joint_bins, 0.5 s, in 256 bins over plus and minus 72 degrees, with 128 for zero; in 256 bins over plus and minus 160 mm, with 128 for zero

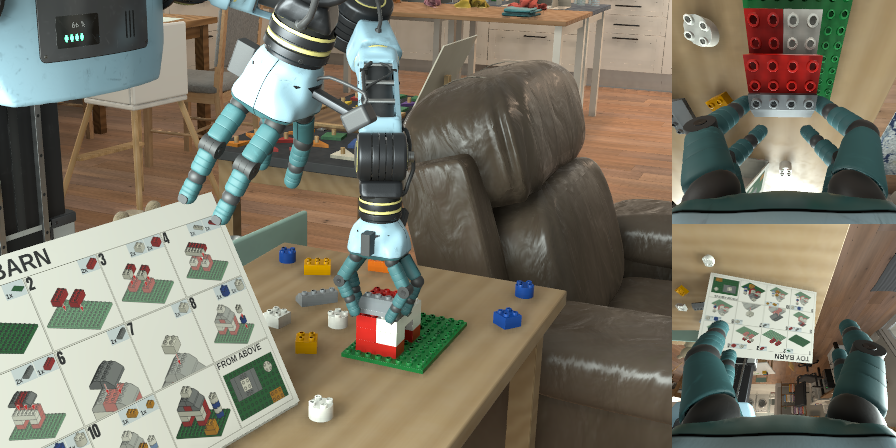R joints 106 24 -116 52 120 -107 108, 531 -236 381, -39 -4 -92, 10 -99 0, 112, tips 19 -66 131, 19 66 131, -19 66 131, -19 -66 131. L joints 72 44 -109 95 72 -60 -116, 434 204 83, 0 0 -100, 100 10 0, 59, tips 19 36 131, 19 -39 131, -19 -27 130, -19 27 131. Torso joints 792. Base. Camera 1071 -958 626, -50 81 -30, 85 52 1

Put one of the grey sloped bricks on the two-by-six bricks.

128 127 128 127 128 128 128 255 128 128 128 128 128 128 128 128 128 128 128 128 127 127 128 127 128 129 127 99 128 128 128 128 127 128 128 127 128 128 129 128 128 128 128 128
